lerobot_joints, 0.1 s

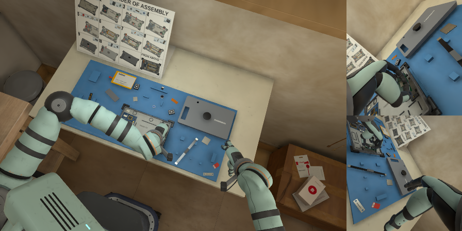R joints 75 108 -62 119 120 -55 15, 467 -346 123, 0 0 -100, 87 50 -1, 81, tips 13 -10 103, 18 89 104, 3 90 105. L joints 113 22 -93 97 92 -93 135, 488 -90 31, -1 1 -100, -100 -3 1, 0, tips 15 -31 91, 16 -48 91, 5 -38 53. Torso joints 195. Base. Camera 223 -206 996, 35 10 -93, 36 -93 3
{"right_j1.pos": 74.9, "right_j2.pos": 108.3, "right_j3.pos": -61.7, "right_j4.pos": 118.7, "right_j5.pos": 120.2, "right_j6.pos": -54.9, "right_j7.pos": 15.3, "right_grip.pos": 100, "right_thumb_x.pos": 12.6, "right_thumb_y.pos": -10.4, "right_thumb_z.pos": 103.3, "right_index_x.pos": 17.8, "right_index_y.pos": 89.0, "right_index_z.pos": 104.3, "right_middle_x.pos": 3.4, "right_middle_y.pos": 89.6, "right_middle_z.pos": 105.3, "left_j1.pos": 113.1, "left_j2.pos": 21.7, "left_j3.pos": -93.2, "left_j4.pos": 96.5, "left_j5.pos": 91.6, "left_j6.pos": -93.0, "left_j7.pos": 134.9, "left_grip.pos": 0, "left_thumb_x.pos": 14.6, "left_thumb_y.pos": -30.6, "left_thumb_z.pos": 90.6, "left_index_x.pos": 16.4, "left_index_y.pos": -47.7, "left_index_z.pos": 91.2, "left_middle_x.pos": 5.5, "left_middle_y.pos": -37.9, "left_middle_z.pos": 52.8, "t1.pos": 194.6, "forward.pos": 0.0, "left.pos": 0.0, "turn_left.pos": 0.0}

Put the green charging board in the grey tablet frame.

{"right_j1.pos": 74.9, "right_j2.pos": 108.2, "right_j3.pos": -61.7, "right_j4.pos": 118.8, "right_j5.pos": 120.2, "right_j6.pos": -54.9, "right_j7.pos": 15.4, "right_grip.pos": 100, "right_thumb_x.pos": 12.6, "right_thumb_y.pos": -10.3, "right_thumb_z.pos": 103.3, "right_index_x.pos": 17.8, "right_index_y.pos": 89.0, "right_index_z.pos": 104.3, "right_middle_x.pos": 3.4, "right_middle_y.pos": 89.6, "right_middle_z.pos": 105.3, "left_j1.pos": 112.4, "left_j2.pos": 20.7, "left_j3.pos": -93.8, "left_j4.pos": 96.0, "left_j5.pos": 90.2, "left_j6.pos": -92.7, "left_j7.pos": 136.3, "left_grip.pos": 0, "left_thumb_x.pos": 15.6, "left_thumb_y.pos": -39.5, "left_thumb_z.pos": 85.9, "left_index_x.pos": 17.3, "left_index_y.pos": -39.3, "left_index_z.pos": 86.1, "left_middle_x.pos": 5.5, "left_middle_y.pos": -37.5, "left_middle_z.pos": 53.4, "t1.pos": 194.6, "forward.pos": 0.0, "left.pos": 0.0, "turn_left.pos": 0.0}
